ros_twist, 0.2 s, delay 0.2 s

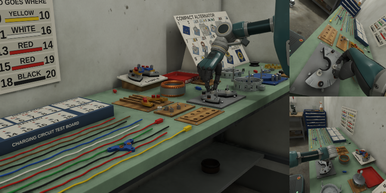R 512 -305 40, -1 0 -100, 12 99 0, 12, tips 16 28 125, 15 65 126, 7 45 63, -10 42 56, -22 41 51. Base. Camera -178 815 368, 66 -71 -27, -74 -67 -4

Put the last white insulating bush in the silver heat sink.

twist: {linear: {x: 0.037, y: 0.161, z: 0.052}, angular: {x: 0.00, y: 0.00, z: -0.15}}
gripper: {position: 0.013}
thumb: {thumb_x: -0.005, thumb_y: 0.000, thumb_z: 0.000}
index: {index_x: 0.000, index_y: 0.000, index_z: 0.000}
middle: {middle_x: -0.002, middle_y: -0.009, middle_z: 0.020}
ring: {ring_x: 0.000, ring_y: 0.002, ring_z: 0.008}
little: {little_x: 0.001, little_y: -0.002, little_z: 0.019}
cmd_vel: {linear: {x: 0.000, y: 0.000}, angular: {z: 0.00}}
